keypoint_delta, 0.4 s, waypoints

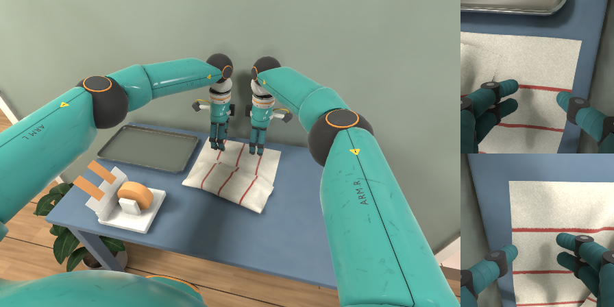R 86 503 563, -1 100 -3, -24 -3 -97, 42, tips 0 -30 146, 12 28 147, -12 29 146. L -28 506 588, 0 100 -4, 24 4 97, 41, tips 0 30 145, 12 -28 147, -12 -29 147. Base. Camera 539, 0 69 72, 100 0 0

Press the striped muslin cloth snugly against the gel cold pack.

R502502511501499497503501506t500500500i500500500m500499500 L503502511501500506499500497t500500500i500500500m500500500 B500500500
